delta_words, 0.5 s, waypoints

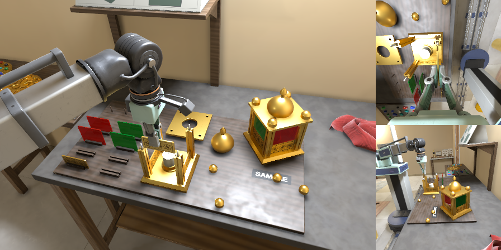R -108 468 469, 0 100 0, -29 0 -96, 2. Camera 659, -4 67 74, 100 6 0

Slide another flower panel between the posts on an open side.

R down 80 tipaway 0 close 2
